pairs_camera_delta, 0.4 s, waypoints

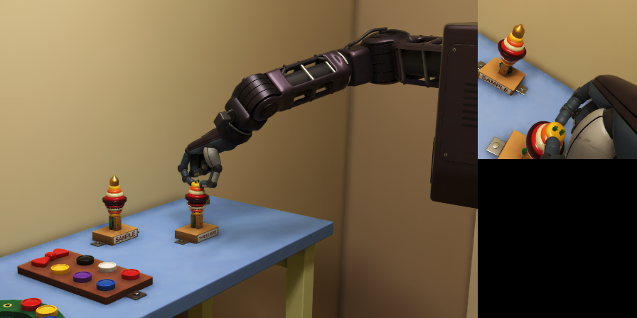R -74 53 1295, -15 99 8, -77 -16 62, 7, tips 15 25 89, 15 52 90, 6 38 53, -9 36 47, -18 35 43. Camera 424, 2 -98 -22

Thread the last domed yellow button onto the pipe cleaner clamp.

position x=+4 y=-9 z=+8 rotation rx=+0.8 ry=+1.3 rz=-1.2 grip=+7 thumb thumb_x=-1 thumb_y=-5 thumb_z=+1 index index_x=-1 index_y=+5 index_z=+1 middle middle_x=+0 middle_y=+0 middle_z=+1 ring ring_x=+0 ring_y=+0 ring_z=+0 little little_x=+0 little_y=+0 little_z=+0
